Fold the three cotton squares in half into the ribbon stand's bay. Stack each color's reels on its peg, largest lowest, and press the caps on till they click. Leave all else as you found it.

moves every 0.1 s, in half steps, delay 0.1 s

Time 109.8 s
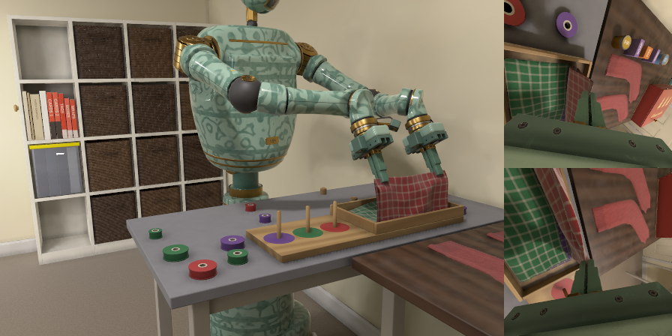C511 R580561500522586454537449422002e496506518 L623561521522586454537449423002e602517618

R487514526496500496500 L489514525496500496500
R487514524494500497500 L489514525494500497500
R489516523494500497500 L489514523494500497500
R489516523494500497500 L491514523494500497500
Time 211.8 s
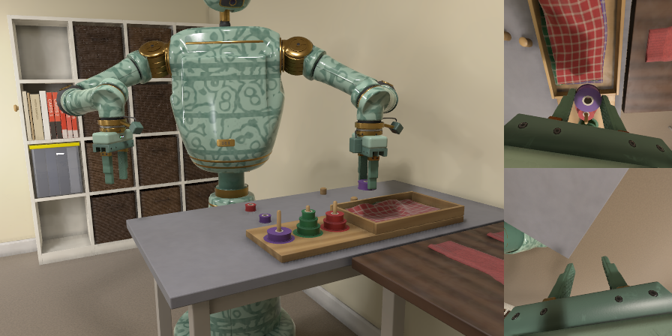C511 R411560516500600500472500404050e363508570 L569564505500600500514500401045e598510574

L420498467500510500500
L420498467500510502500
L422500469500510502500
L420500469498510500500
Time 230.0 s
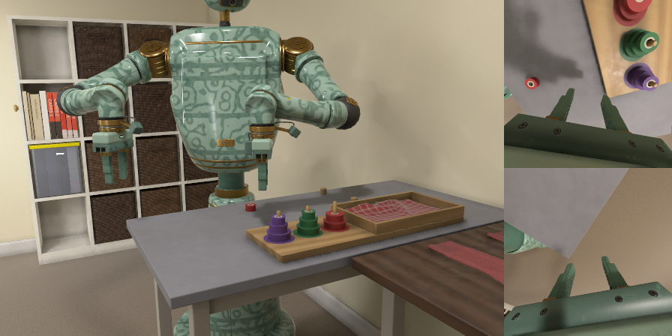C511 R411560516500600500472500404050e363508570 L505566517500600499492499400050e567522554

L480504587e508510513
L480504585e501514512
L480506583e499512510
L482514573e495516513
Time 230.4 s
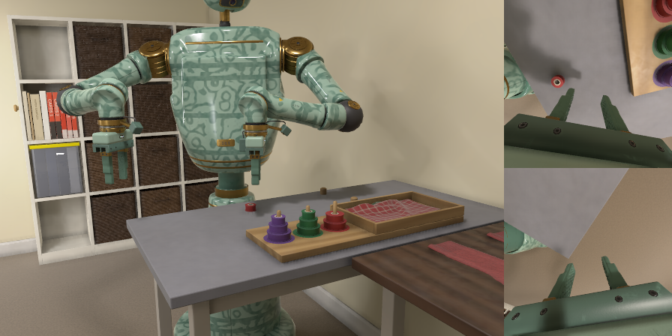C511 R411560516500600500472500404050e363509570 L501567538500600499492499400050e570525558

L485524562
L488534550
L490538537
L495532525500498500500
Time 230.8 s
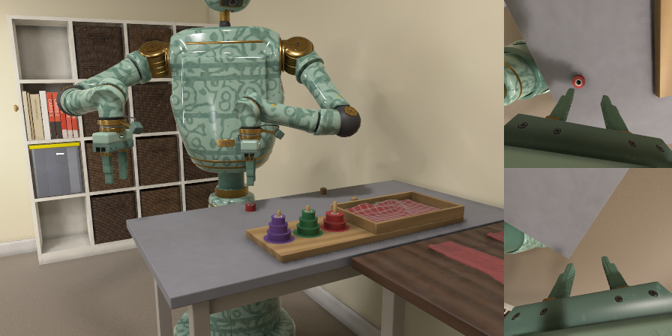C511 R411560516500600500472500404050e363509570 L498572550500600500492500400050e569529561

L498520516
L499508508
L498502504
hold
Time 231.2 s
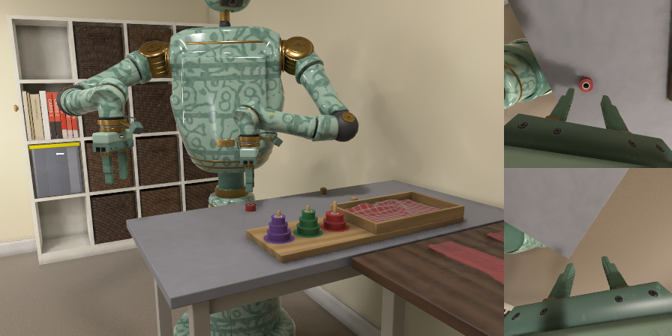C511 R411560516500600500472500404050e363508570 L497577553500600500493500400050e568532565

hold
L502508500
L502518502
L500528504500502500500
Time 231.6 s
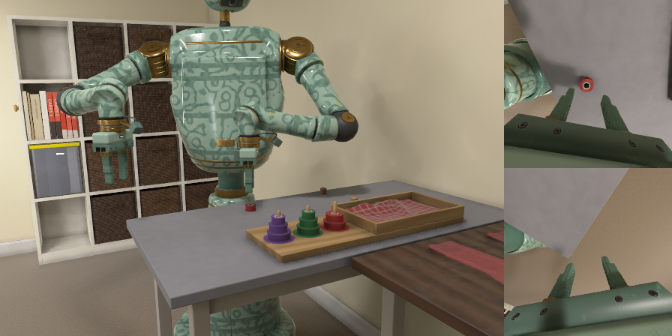C511 R411560516500600500472500404050e363509570 L497579554500600500493500400050e568533566

L500536504
L500538504e497518525
L500534502500500500500e497516523
L502530502e496512517
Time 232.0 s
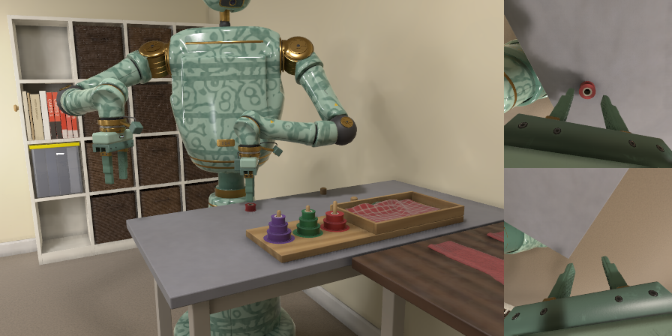C511 R411560516500600500472500404050e363508570 L497586554500600500492500400050e568537571

L502526502e497510512
L500520500
L500514500500500500500
hold
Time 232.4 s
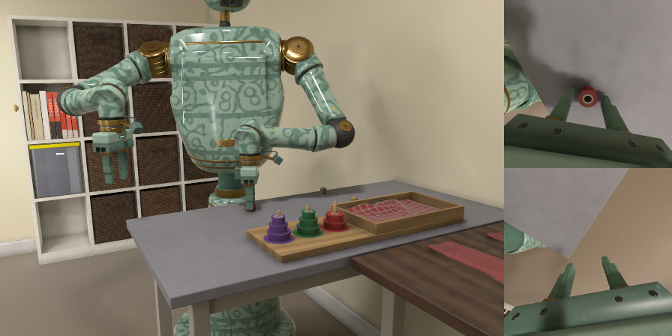C511 R411560516500600500472500404050e363509570 L497591554500600500492500400050e567538572

hold
hold
L500500502500500500494
hold
L500500500500500500494
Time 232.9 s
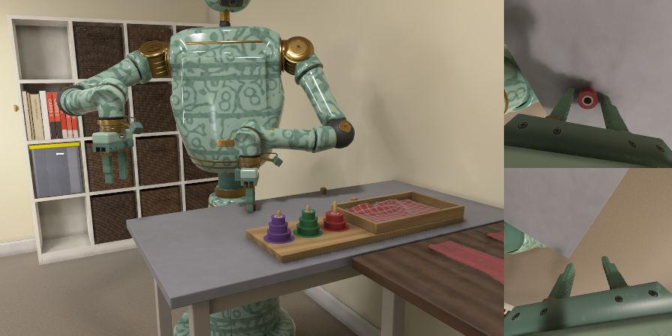C511 R411560516500600500472500404050e363508570 L497592554500600500492500400044e567538573

hold
L500498500500500500494
hold
L500498500500500500494
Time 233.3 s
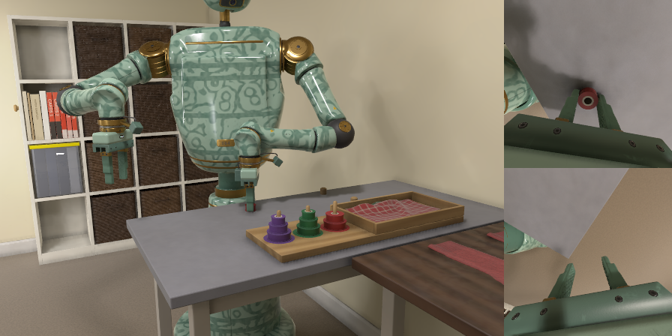C511 R411560516500600500472500404050e363508570 L497592554500600500492500400033e567538573

hold
L500500502
L500500502
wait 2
L500492500
